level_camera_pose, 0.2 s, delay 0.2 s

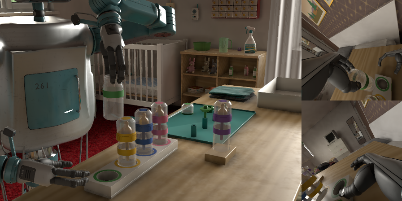R -197 407 854, 75 26 61, 63 0 -77, 73, tips 15 3 124, 21 91 126, 4 90 126. L -103 181 938, 0 100 0, -37 0 93, 39, tips 15 -19 124, 22 -72 125, 4 -73 125. Base. Camera 1291, 0 25 97, 100 1 0
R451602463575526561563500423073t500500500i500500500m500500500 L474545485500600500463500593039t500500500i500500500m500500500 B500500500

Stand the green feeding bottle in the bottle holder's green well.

L469567478500600500463500593024t501484497i499511498m500506499
